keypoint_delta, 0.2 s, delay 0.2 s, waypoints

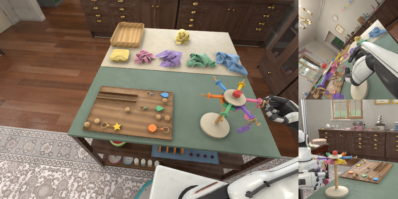R 550 584 405, -99 3 14, 14 -2 99, 10, tips 25 44 155, 25 90 156, 9 61 105, -14 55 92, -30 55 84. Base. Camera 1588, 0 79 62, 100 0 0

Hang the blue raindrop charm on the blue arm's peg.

R531500496501499500501499500t500501499i500499499m500500500r500501502l501500501 B500500500
